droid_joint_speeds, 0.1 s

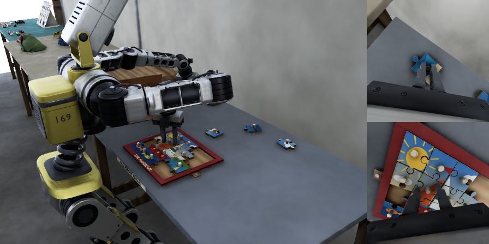R joints 93 19 -108 118 -96 73 -121, 314 -24 830, 0 0 -100, 65 -76 0, 34. L joints 84 26 -108 30 89 -49 -146, 698 382 826, 45 20 -87, 39 -92 0, 10. Torso joints 360. Base. Camera -243 -1065 1486, 46 77 -44, 85 -53 -4

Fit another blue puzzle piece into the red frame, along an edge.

[0.07, 0.03, 0.15, -0.04, 0.28, 0.13, 0.39, 0.69, 0.19, 0.04, -0.08, 0.18, -0.15, -0.21, 0.43, 1.00, 0.001, 0.000, 0.000, 0.00]
